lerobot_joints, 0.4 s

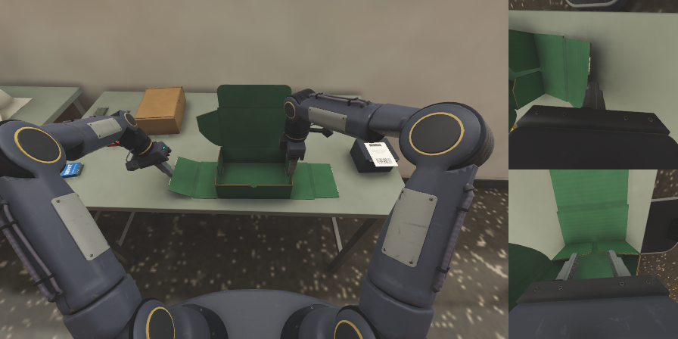R joints -2 43 20 79 -35 70 -57, 541 -119 890, 1 0 -100, -100 0 -1, 57. L joints 18 41 2 76 0 65 -17, 539 294 837, 0 -38 -93, 0 93 -38, 0. Torso joints 432. Base. Head 0 50. Camera 49 1 1442, 64 0 -77, 0 -100 0
{"right_j1.pos": -2.0, "right_j2.pos": 42.8, "right_j3.pos": 20.1, "right_j4.pos": 79.3, "right_j5.pos": -35.5, "right_j6.pos": 69.8, "right_j7.pos": -56.6, "right_grip.pos": 52, "left_j1.pos": 18.3, "left_j2.pos": 40.7, "left_j3.pos": 2.5, "left_j4.pos": 75.6, "left_j5.pos": 0.4, "left_j6.pos": 64.5, "left_j7.pos": -16.7, "left_grip.pos": 0, "t1.pos": 432.0, "forward.pos": 0.0, "left.pos": 0.0, "turn_left.pos": 0.0, "pan.pos": 0.1, "tilt.pos": 50.0}

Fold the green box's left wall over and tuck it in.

{"right_j1.pos": -1.6, "right_j2.pos": 43.5, "right_j3.pos": 19.9, "right_j4.pos": 80.1, "right_j5.pos": -35.6, "right_j6.pos": 68.9, "right_j7.pos": -56.5, "right_grip.pos": 53, "left_j1.pos": 20.7, "left_j2.pos": 38.5, "left_j3.pos": 7.7, "left_j4.pos": 73.7, "left_j5.pos": 9.1, "left_j6.pos": 72.1, "left_j7.pos": -17.8, "left_grip.pos": 18, "t1.pos": 431.3, "forward.pos": -0.2, "left.pos": 0.0, "turn_left.pos": 0.0, "pan.pos": 0.1, "tilt.pos": 50.0}
